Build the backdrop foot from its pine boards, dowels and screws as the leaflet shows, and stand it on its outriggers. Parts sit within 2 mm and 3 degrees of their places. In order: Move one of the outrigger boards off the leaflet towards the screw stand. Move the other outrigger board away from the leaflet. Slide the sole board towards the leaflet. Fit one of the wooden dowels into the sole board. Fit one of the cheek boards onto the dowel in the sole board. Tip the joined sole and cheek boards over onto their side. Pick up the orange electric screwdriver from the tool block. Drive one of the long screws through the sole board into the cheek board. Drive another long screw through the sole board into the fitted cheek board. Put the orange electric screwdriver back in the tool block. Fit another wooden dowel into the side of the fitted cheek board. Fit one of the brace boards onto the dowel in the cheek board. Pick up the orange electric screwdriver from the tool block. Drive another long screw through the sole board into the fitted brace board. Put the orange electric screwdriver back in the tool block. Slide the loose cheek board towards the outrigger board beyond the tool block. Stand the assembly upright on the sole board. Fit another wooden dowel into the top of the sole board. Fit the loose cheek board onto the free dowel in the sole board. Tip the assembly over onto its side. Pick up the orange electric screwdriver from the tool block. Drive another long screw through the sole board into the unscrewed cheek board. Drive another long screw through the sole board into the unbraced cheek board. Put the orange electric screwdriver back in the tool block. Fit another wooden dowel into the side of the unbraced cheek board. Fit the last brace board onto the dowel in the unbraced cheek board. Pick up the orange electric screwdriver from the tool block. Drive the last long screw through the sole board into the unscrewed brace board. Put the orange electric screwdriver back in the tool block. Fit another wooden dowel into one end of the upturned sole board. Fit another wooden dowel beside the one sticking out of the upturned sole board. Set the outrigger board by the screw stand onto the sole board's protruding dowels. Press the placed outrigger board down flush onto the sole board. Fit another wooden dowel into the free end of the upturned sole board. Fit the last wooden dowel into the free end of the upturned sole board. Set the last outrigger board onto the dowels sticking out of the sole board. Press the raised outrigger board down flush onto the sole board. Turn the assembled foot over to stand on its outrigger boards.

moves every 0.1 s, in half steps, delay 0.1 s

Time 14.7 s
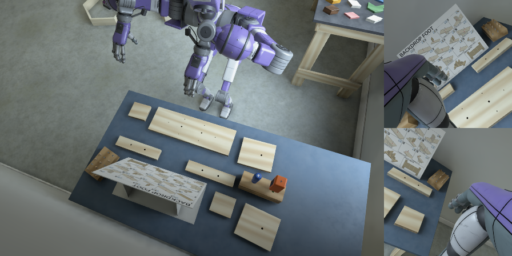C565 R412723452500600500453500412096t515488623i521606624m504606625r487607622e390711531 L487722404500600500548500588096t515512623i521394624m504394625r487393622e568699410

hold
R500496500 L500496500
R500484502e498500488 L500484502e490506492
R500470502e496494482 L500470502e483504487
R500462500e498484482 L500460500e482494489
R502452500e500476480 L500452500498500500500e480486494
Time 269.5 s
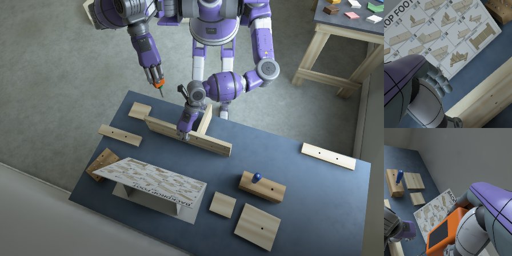C565 R460671381500600500530500405034t501521622i519568625m506573626r487573621e407665445 L475759367504600504551494586044t515483624i521424625m504423625r487424622e559713405

hold
hold
L504496502500508500500
L509490505500518500500
L516480511500532503500
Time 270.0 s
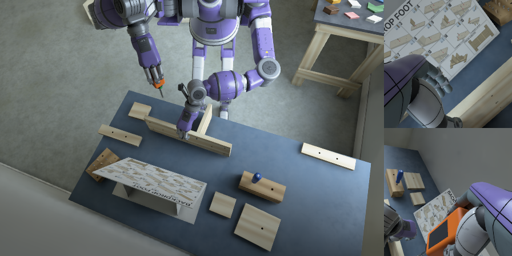C565 R460671380500600500530500405034t501521622i519568625m506573626r487573621e407665445 L476757367504600504557494582044t515483624i521424625m504423625r487424622e561713405

L519474515500544503500
L523474517500548503500
L523476517500550503500
L523482517500552503500
L523490517501554504500e529496505
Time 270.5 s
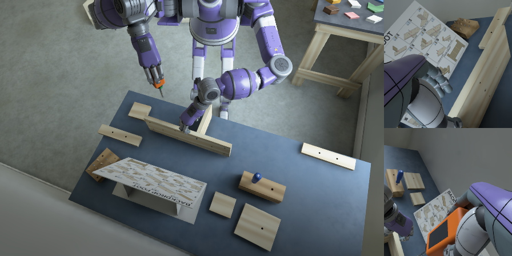C565 R460671381500600500530500405034t501521622i519568625m506573626r487573621e407665445 L481751371503600502585496553044t515483624i521424625m504423625r487424622e571711406

L525496519501554504500e524498504
L525500519500554503500
L523502517500552503500
L523504517500554503500
L526510518498554501500
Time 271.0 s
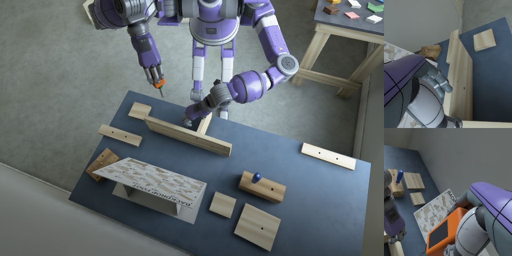C565 R460671381500600500530500405034t501521622i519568625m506573626r487573621e407665445 L488751377500600501600500499044t515483624i521424625m504423625r487424622e577713408

L526518518498554501500
L523526517501552502500
L522528516501550502500
L517526512498538501500
L509516508498524501500
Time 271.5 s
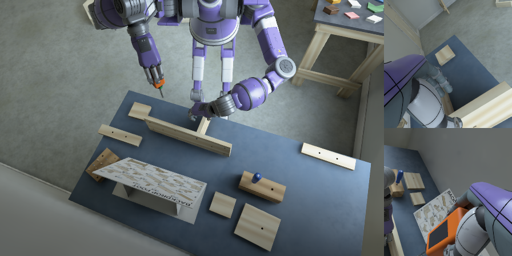C565 R460671380500600500530500405034t501521622i519568625m506573626r487573621e407665445 L495757381498600500589502455044t515483624i521424625m504423625r487424622e575717408

L505508504500510500500
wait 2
L500498500500500500500
L500500500
L498508501
L498518501
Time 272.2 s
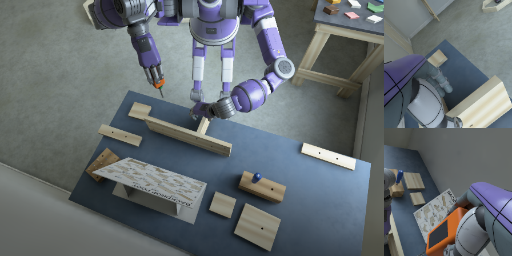C565 R460671381500600500530500405034t501521622i519568625m506573626r487573621e407665445 L495758381498600501587502451044t515483624i521424625m504423625r487424622e575718408

L500532500e500508503
L500546500e498512504
L500552500
L498552501
L498544501
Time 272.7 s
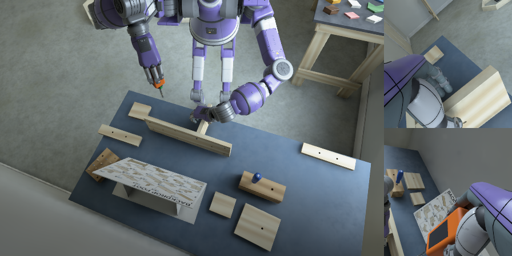C565 R460671380500600500530500405034t501521622i519568625m506573626r487573621e407665445 L495770382498600501587502451044t515483624i521424625m504423625r487424622e574723410

L498536501
L500524500
L500514500
hold
hold
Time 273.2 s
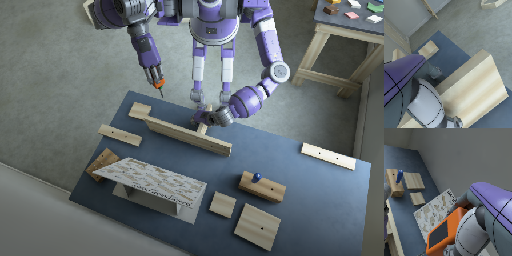C565 R460671380500600500530500405034t501521622i519568625m506573626r487573621e407665445 L495777382498600501587502451044t515483624i521424625m504423625r487424622e573725411

hold
Lt500495500i500506500m500505500r501506500
Lt500489500i500511500m500511500r501511500
Lt500488500i500512500m500512500r500512500
Lt500490500i500511500m500512500r500511500
Lt500492500i500506500m500505500r500505500
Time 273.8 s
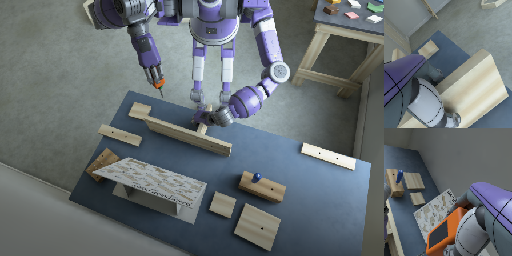C565 R460671381500600500530500405034t501521622i519568625m506573626r487573621e407665445 L495777382498600501587502451026t515474624i521434626m504433625r488433622e573725411

Lt500498500i500504500m500505500r500504500
Lt500493498i500507498m500502499r500505500
Lt503473488i499518492m500508496
Lt506457476i498527486m501512493
Li498527487m501512494r501508497
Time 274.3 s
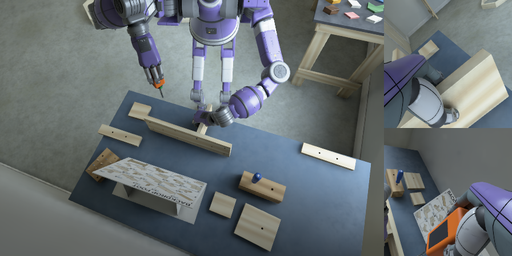C565 R460671381500600500530500405034t501521622i519568625m506573626r487573621e407665445 L495777382498600501587502451014t516468624i521439626m504440625r487442622e573725411

Lt506458475i498528486r501509496
Lt505459477i497528487
Lt504463480i498525488m500510495r501508497
Lt503467483i499522490m500509496r501507497
Lt502471487i499520492m500508497r501506498
Lt502475489i499517493m500506497
L501500502499500498500t500476490m500505498r500505498
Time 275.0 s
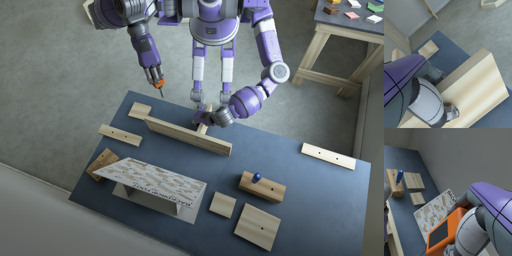C565 R460671380500600500530500405034t501521622i519568625m506573626r487573621e407665445 L495777382498600501587502451013t517468623i524439625m504441624r488443622e573725411

L498500501499500496500t501478491i499516494
L498498501498500494500t501477491
L498498501497500492500t501473489i498518493m501506498
L498500501t502470487i499520492m501507497r501506498
Lt502469486
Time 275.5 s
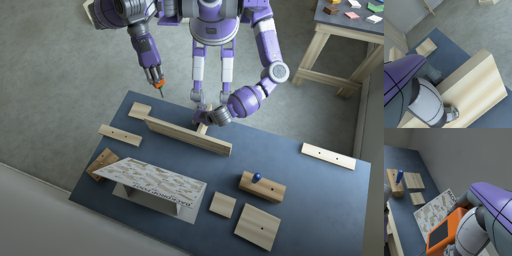C565 R460671380500600500530500405034t501521622i519568625m506573626r487573621e407665445 L494777382503600499587497450013t516468623i521439625m504441624r487443622e572724410

L500498500499500498500t502466485i499522491m500509497
Lt502467485
hold
L500500500t501470487i497519492m500507497
Lt500474490i497517494m501505498r501505498
L500500500499500498500t499477492i497515495m501504499r501504498
L498500501498500497500t499478493i497514495
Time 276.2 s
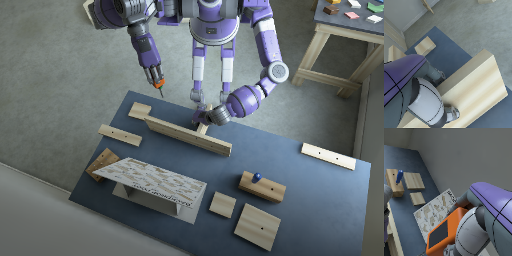C565 R460671381500600500530500405034t501521622i519568625m506573626r487573621e407665445 L494777382503600498587496450013t516469624i523440625m504441625r488444622e571724410

Lt499480493i498513495m500503499
L500500500500500497500t499482494i499511496m500502499r500502499
Lt499484495i500510497
Lt499483494
Lt500479493i499512496m500503499
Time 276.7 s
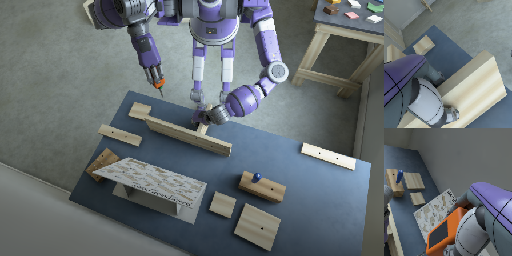C565 R460671381500600500530500405034t501521622i519568625m506573626r487573621e407665445 L494777382505600498587495451014t516469624i521440626m504441625r488443621e571724410

Lt500478493i499513495
L500500500499500498500t500476492i499515495m500504499r500503499
Lt500476491
L498500501499500498500t500477492i499514495
L497500500498500497500t500480493i499513495
Lt499482494i499512496m500503499
Lt499484495i499510497m500502500
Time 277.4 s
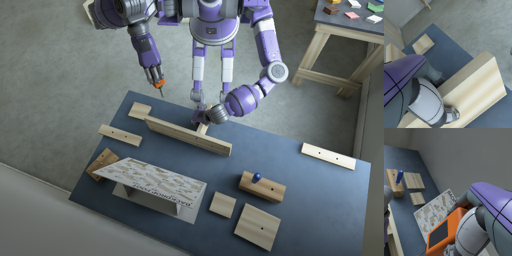C565 R460671381500600500530500405034t501521622i519568625m506573626r487573621e407665445 L494777382507600497587492451014t516470624i522440626m504441625r487444621e571723409

L500500500t499485496i499509497m500501500r501502499
Lt499486496
Lt498488496i499508497m500501499
Lt498490497i499506498r500501500
hold
Lt499484495i500509497r500501499
Lt501477492i500513495m500504498r500503499
L500498500t501476491
Lt501475491i499515495m500505498
Lt501474491
Lt501474490i499516494r501504498
Lt501476491i499515494
Lt500480493i500513495m501504499r500503499
Lt500483494i500511496m501503499r500502499
L498498501t500484495i500510497
Lt500486495i499509497m500502499
Lt500486496r500501499
